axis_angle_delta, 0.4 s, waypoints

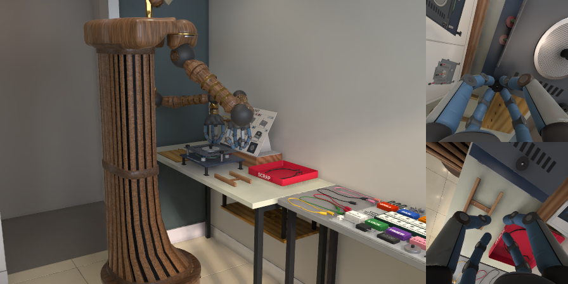R 450 -265 188, 0 0 -100, 94 -35 0, 43, tips 0 -32 179, 32 0 179, 0 31 179, -32 0 179. L 571 118 138, 0 0 -100, -49 -87 0, 24, tips 0 21 180, 21 0 179, 0 -22 180, -23 0 180. Base. Camera -1232 -2184 789, 60 77 -22, 79 -61 0

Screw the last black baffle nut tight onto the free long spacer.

right position: 0.0 0.1 0.0; gripper: 4.4; thumb: 0.0 0.1 0.0; index: 0.0 0.0 0.0; middle: 0.0 0.0 0.0; ring: 0.0 0.0 0.0
left position: 0.0 0.0 0.0; rotation: 0.00 -0.01 -1.00 42.1; gripper: 0.7; thumb: 0.0 -0.8 -0.6; index: -1.1 0.0 -0.7; middle: 0.0 1.3 -0.8; ring: 1.4 0.0 -0.9
base: 0.0 0.0 0.0
